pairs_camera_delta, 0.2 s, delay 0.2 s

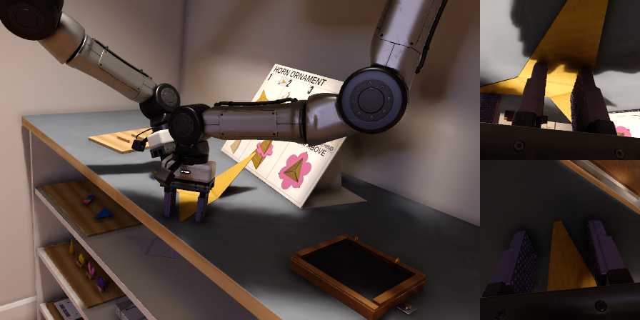R -107 99 861, -11 97 23, -98 -14 11, 51. L -140 31 1029, 27 96 -1, 62 -17 76, 26. Base. Camera 382, 11 -95 -31

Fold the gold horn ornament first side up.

R: position x=+0 y=+1 z=+0 rotation rx=+0.1 ry=-0.1 rz=-0.1 grip=-3 | L: position x=+0 y=+0 z=+0
